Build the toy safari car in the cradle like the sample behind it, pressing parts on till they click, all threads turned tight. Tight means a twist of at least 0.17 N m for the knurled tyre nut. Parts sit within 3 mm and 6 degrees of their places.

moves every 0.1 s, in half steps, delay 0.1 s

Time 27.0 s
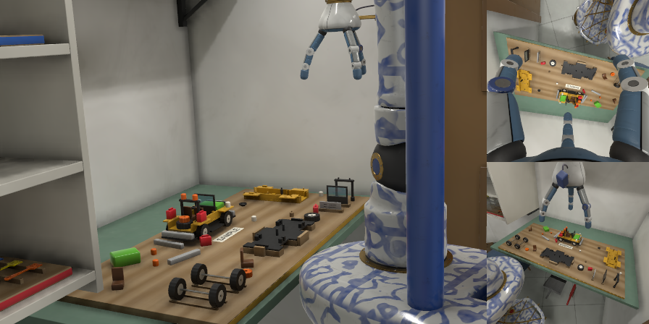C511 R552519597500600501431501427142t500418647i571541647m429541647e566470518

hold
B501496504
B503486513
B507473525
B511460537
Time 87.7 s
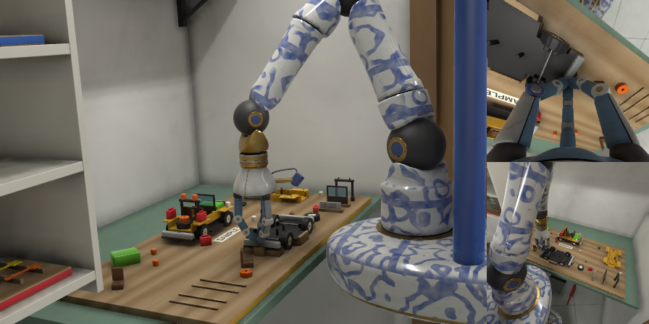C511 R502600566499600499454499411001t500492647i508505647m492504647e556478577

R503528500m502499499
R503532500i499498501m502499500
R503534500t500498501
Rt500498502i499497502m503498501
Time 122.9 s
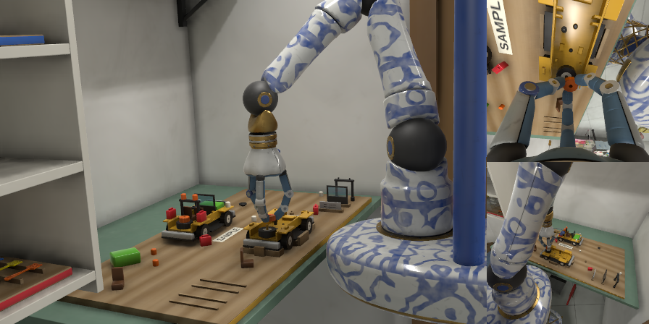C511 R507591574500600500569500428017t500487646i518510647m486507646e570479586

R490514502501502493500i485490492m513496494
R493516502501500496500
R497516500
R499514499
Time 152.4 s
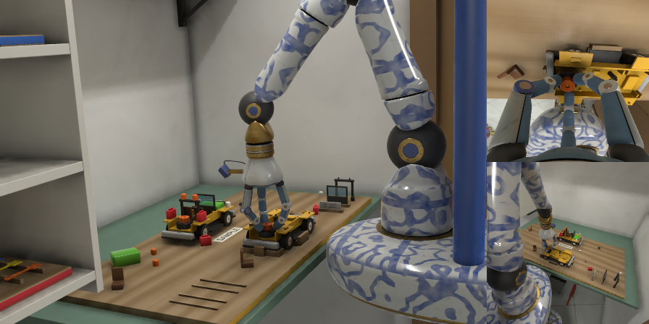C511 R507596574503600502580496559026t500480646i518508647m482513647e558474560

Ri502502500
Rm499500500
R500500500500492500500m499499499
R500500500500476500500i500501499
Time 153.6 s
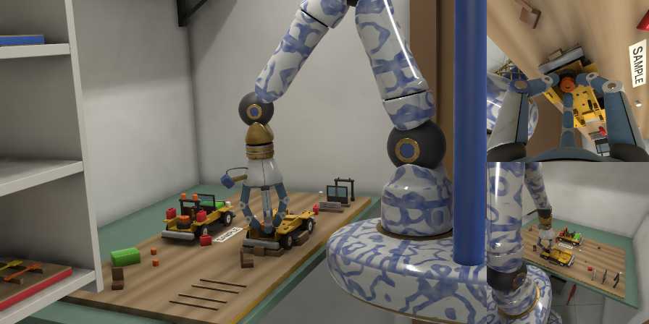C511 R506597574503600503481498598033t500476646i520512647m479513647e559474563

R500500500496392496500
R500500500496392496500
R500500500494392497500e505502518
R500500500494392497500
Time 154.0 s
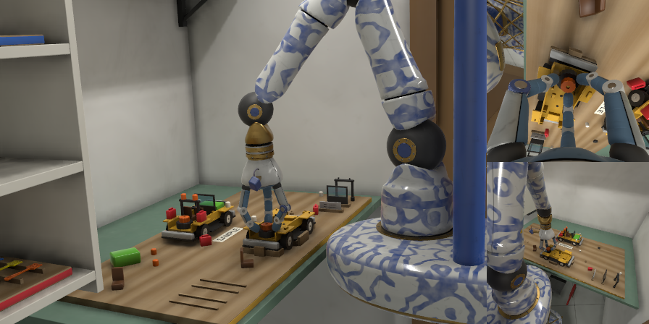C511 R506597574503600503417501556033t500476646i521512647m479513647e559474565

R501500501497392497500
R500500500497394497500
R500500500497394497500
R500500500496392496500e505504524
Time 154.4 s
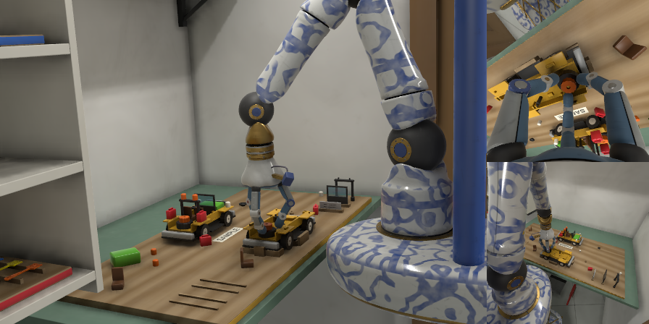C511 R507597573503600503402504481033t500476646i521512647m479513647e560475568

R500500500496392496500
R500500500496392496500
R500500500496392499500
R500500500496394499500
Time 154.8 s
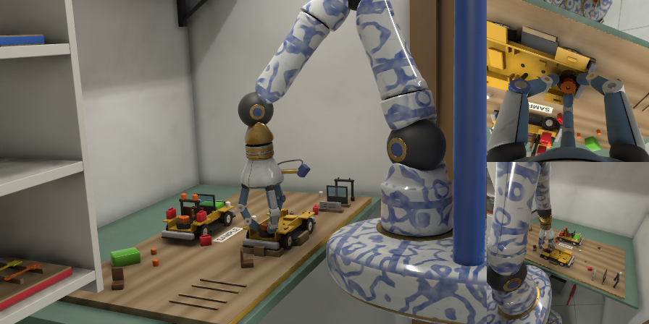C511 R507597574503600503444504417033t500476646i521512647m479512646e561476573

R500500500496394496500
R500500500496392496500
R501500501497392497500e509512538
R501500501496392499500
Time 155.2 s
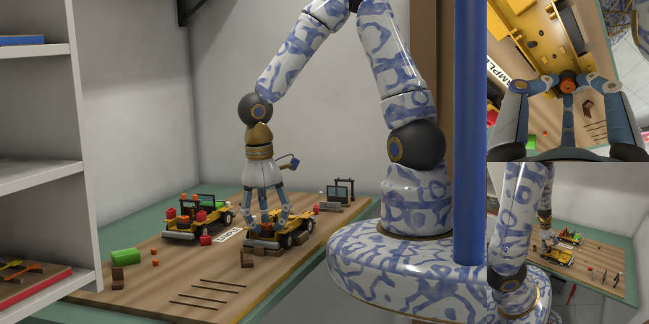C511 R506597573503600503519502402033t500476646i521512647m479512646e562477578

R500500500496392496500
R500500500496394496500
R500500500497416497500
R500500500497456500500
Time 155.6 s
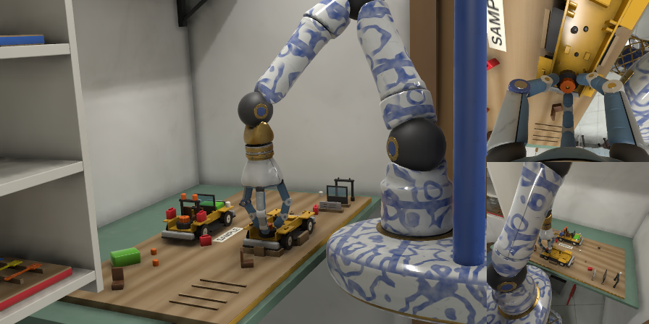C511 R506597574503600503582499443033t500476646i521512647m479512646e564480587

Rt500500501
hold
hold
Rt500504500i495497500m504497500
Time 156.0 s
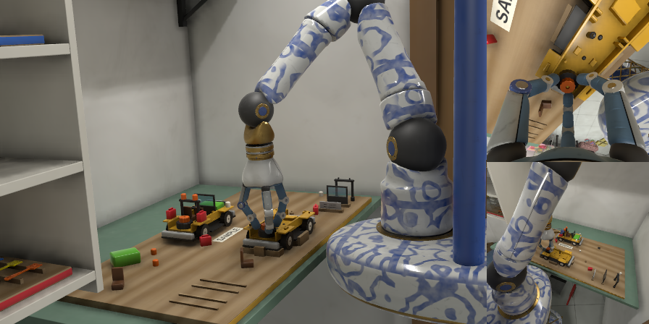C511 R506597574503600503592498461032t500476647i521512647m479513646e564482590

Rt500505500
Rt500506500m504497500
Rt500499500i495497500m505497500
Ri499499500
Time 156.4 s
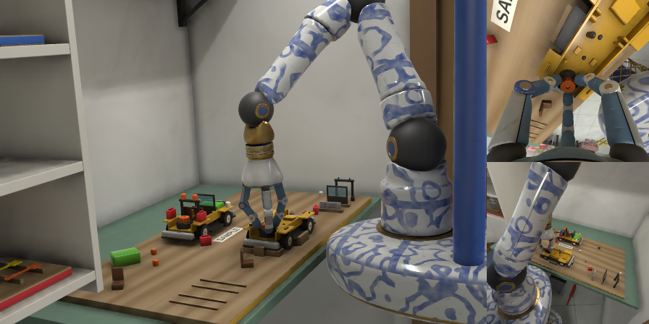C511 R506597573503600503592498460025t500480647i518510648m482511647e564482590

Rt500502499i497498498m502499499
Rt500510497i489494494m509495495
Rt500516494i482490490m516491491
Rt500517492i477487487m521488488
Rt500517492
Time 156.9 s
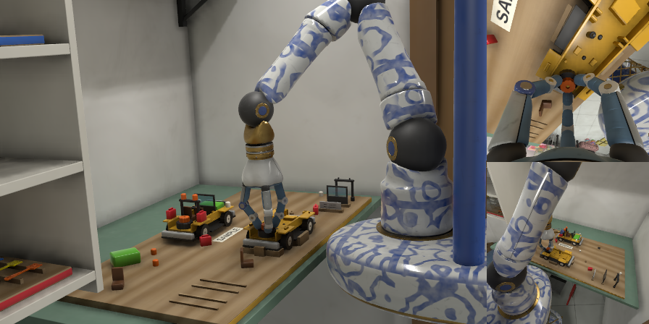C511 R506597574503600502592498460024t500481646i517510647m482510647e564482590

R501502501503524500500
R501502501504568501500
R501502501503600503500
R500502500504610504500
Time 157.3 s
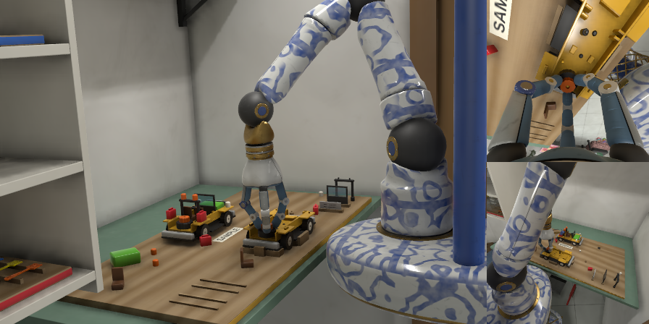C511 R506597573503600503582499442023t500481647i517510648m482510647e564480587

R500502500506612503500
R501502501506614503500
R501502501506614503500
R501502501506612503500
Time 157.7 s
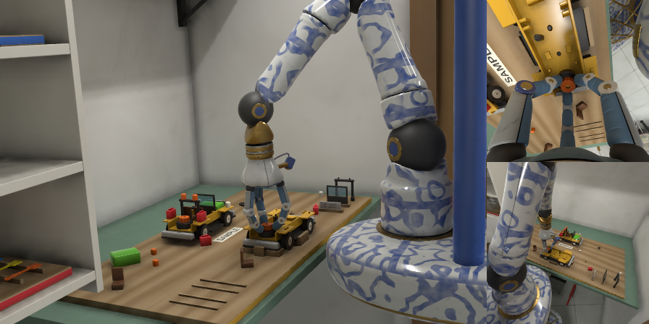C511 R506597573503600503516502401023t500481647i517510648m482510647e562477578

R501502501504612501500
R501502501506612503500
R501502501506612503500
R501502501506614503500i478487486
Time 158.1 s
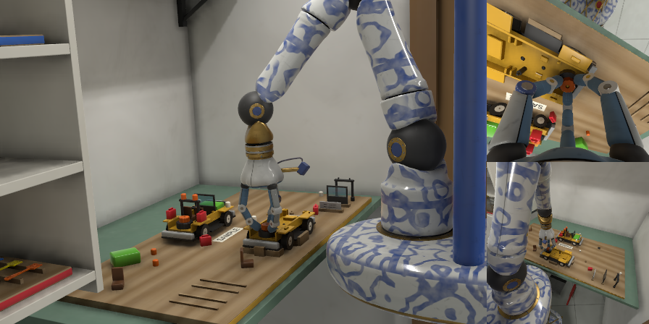C511 R506597573503600502440504420023t500483646i517510648m482510647e561475572

R501502501506614503500
R501502501506614503500
R501502501507614501500
R501502501506612500500
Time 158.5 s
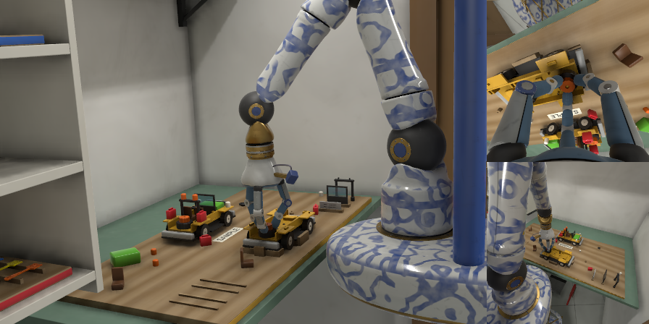C511 R506597573502600502401502488023t500483646i517510647m482510647e560474567

R501502501504612501500
R503502503504612501500
R501502501504612501500
R501502501504614501500
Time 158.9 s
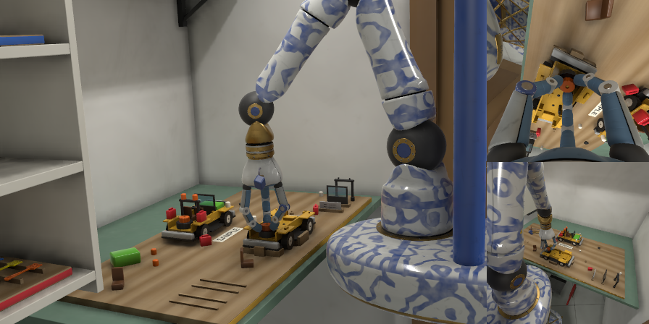C511 R506597573502600502422501563022t500483646i517509647m482510647e559474565

R501502501504614501500
R501502501504612501500e496500496
R501502501504612501500
R503502500506614503500
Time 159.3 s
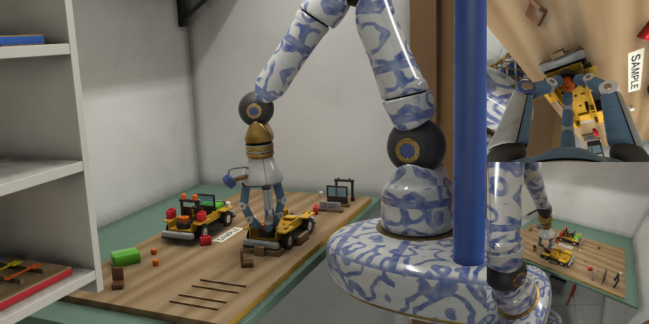C511 R506597573503600502491498600022t500483646i517509647m482510647e559474563

R501502501506614503500
R501502501504612501500
R501502501503588500500
R501502501503546500500
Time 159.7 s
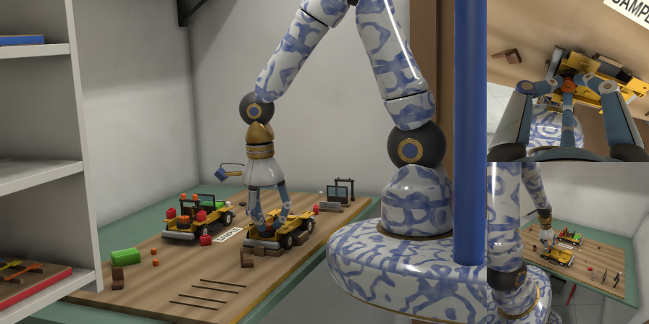C511 R506597573502600502566497575022t500483646i518509647m482510647e558474561

hold
hold
hold
hold
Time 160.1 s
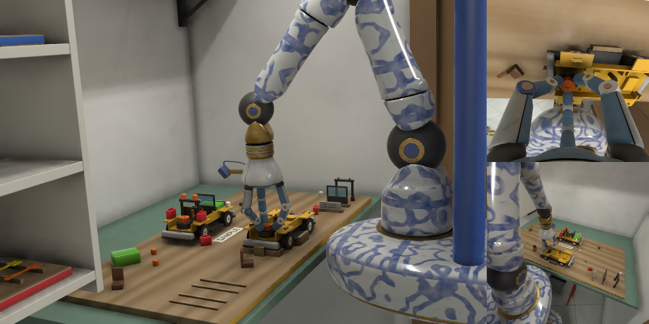C511 R506597573503600503579496561022t500483646i518509647m482510647e558474560

R501502501500502500500t500513494i480490489m519489489
Rt500505497i489495494m511494494
Rt500496500i499501498m500500498
Rt500492501i503503500m497502500
Rt500492501i504504500m496503500
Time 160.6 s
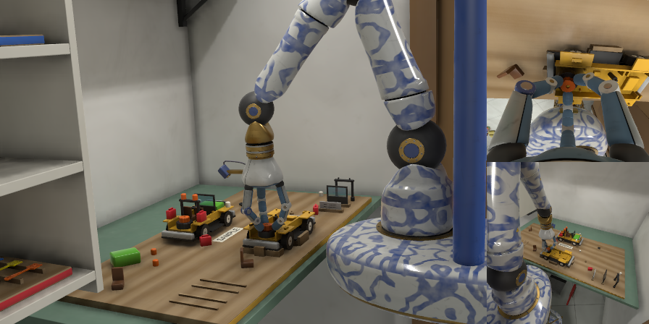C511 R506597574503600503579496561023t500482645i518509647m482510647e558474560

Rt500492502
Rt500498500m498501500
Ri501500500
R500500500500492500500
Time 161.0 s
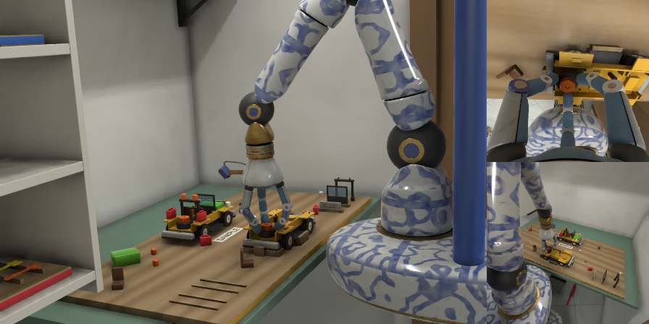C511 R507597574503600503580496560034t500474647i521512647m479513647e558474560

R500500500500476500500t500501500
R500500500500456500500
R500500500499436499500
R500500500497442497500
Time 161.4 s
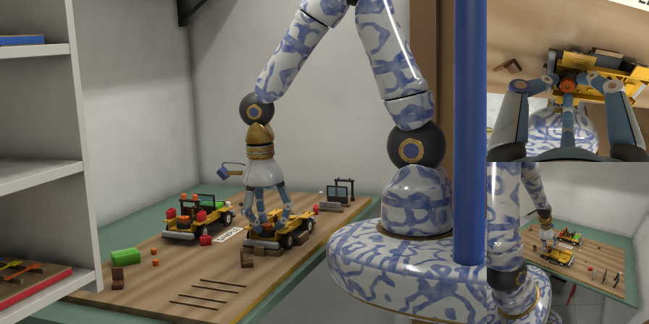C511 R507597574502600503569496573033t500475646i522512647m479512646e558474560

R500500500499470499500
R500500500500492500500
hold
R500500500500500500500
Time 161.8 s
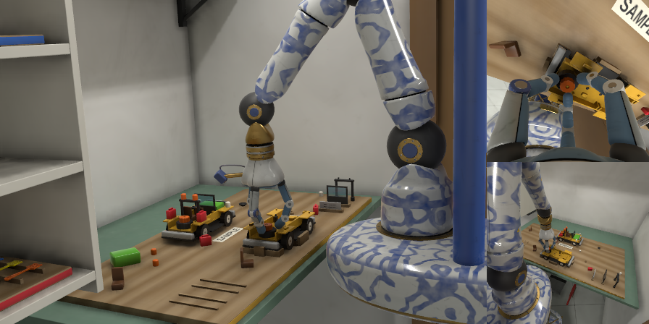C511 R507597574502600503547496588033t500476646i522512647m479512646e558474561

hold
Rt500504500i495498500m504498500
hold
Rt500504500i495498500m504498500
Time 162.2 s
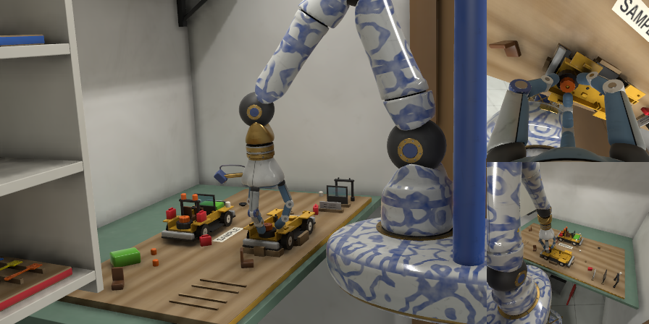C511 R506597574502600503547496588032t500476646i521512647m479512646e558474561

Rt500505500i495497500m504498500
Rt500505500i495497500m500500499
Rt500505500i499499499m500500499
Rt500505498i492495496m509495496
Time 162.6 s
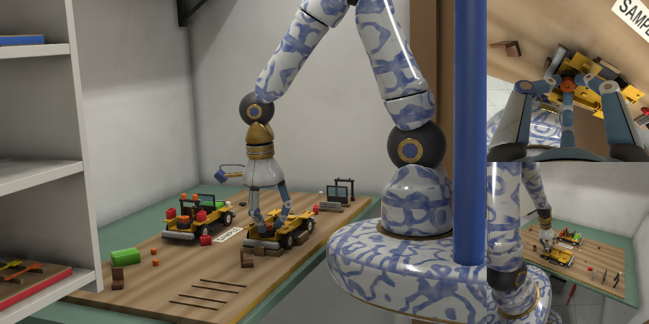C511 R506597574502600503547496588025t500481647i517510648m481511647e558474561

Rt500511494i485491491m516491492
Rt500515491i478487486m521488488
Ri478487487
R503500500500518500500m518490490
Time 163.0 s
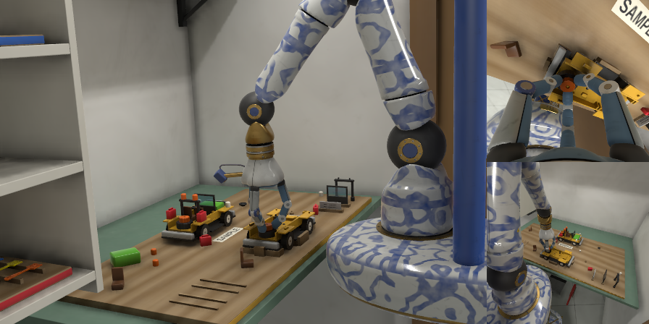C511 R506597574502600503547496588022t500481646i517510647m485509645e558474561

R501500499501550501500
R500500500501576501500
R500500500501584501500
R500500500501566501500
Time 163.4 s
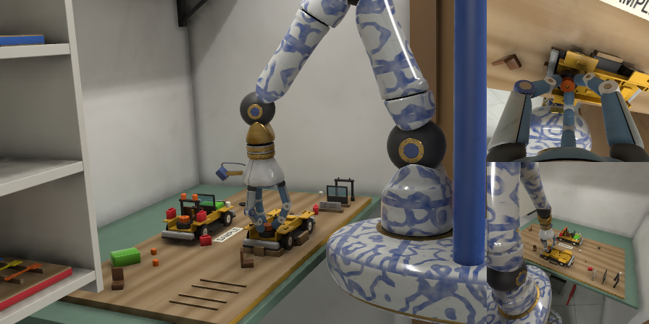C511 R506597574502600503572496570021t500481646i517509647m487511645e558474560

R500500500501534499500
hold
hold
R500500500500498500500i479488487
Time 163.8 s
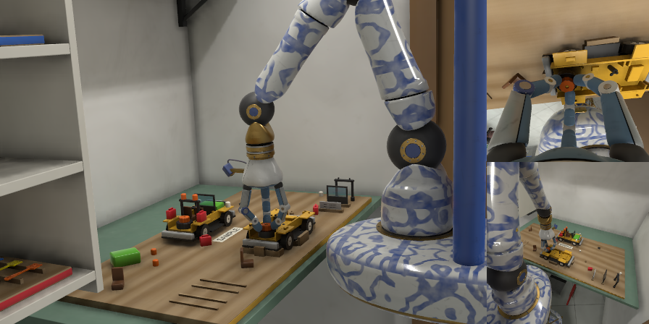C511 R506597574503600503589496545021t500480646i517509647m488511645e558474559

Rt500512495i485491491m510491494
Rt500502498i496498496m499497499
Rt500496500i504502499m492501501
Rt500495501i505503500m491501502
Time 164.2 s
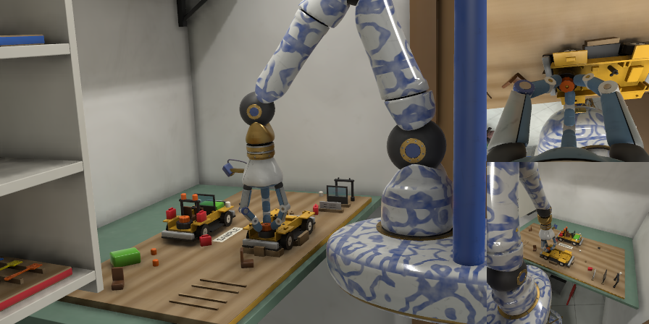C511 R506597574502600503589497546022t500480646i517509647m487511645e558474559

Rt500495501m491501502
R500500500500498500500t500496501i503502501
R501502499500486500500t500499500
R501500499500468500500m500501500
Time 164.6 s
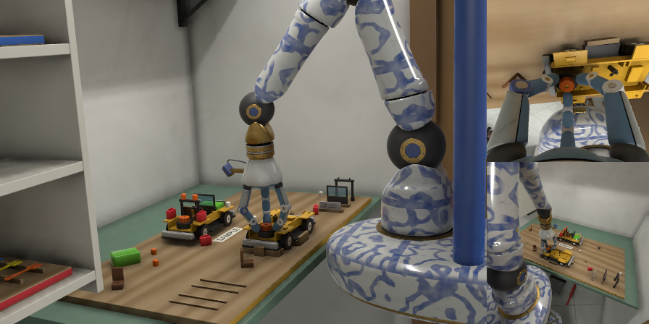C511 R506597574502600503589496546033t500475647i521512647m478512647e558474559

R500500500499446499500m500501500
R501500501499434499500t500501500
R501500501499452499500
R500500500
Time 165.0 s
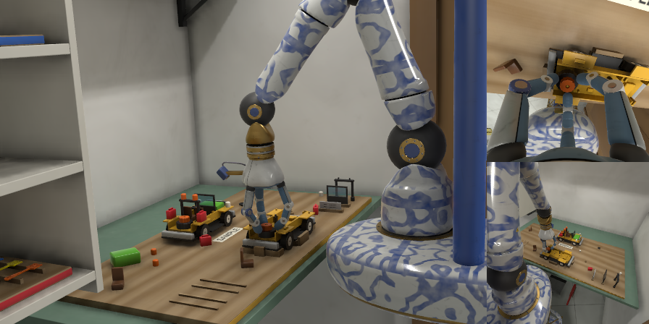C511 R507597573502600503568496573033t500475647i521512647m479512646e558474560

hold
hold
Rt500503500i498499500m502499500
Rt500505500i496498500m504498500
Rt500505500m504498500
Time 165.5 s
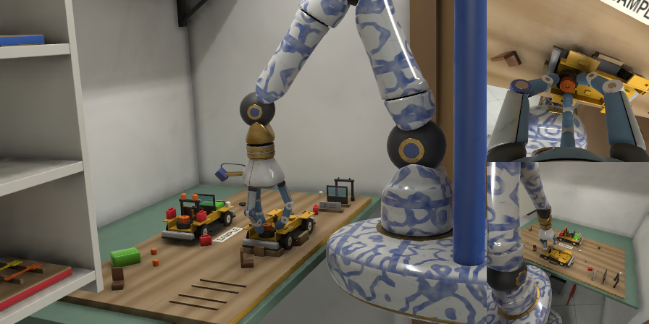C511 R507597573502600503562496579033t500476647i521512647m479512647e558474560

Rt500506500i496498500m504498500
Rt500506500i499500500m502499500
Rt500506500m500500499
Rt500503498i495497498m505497498
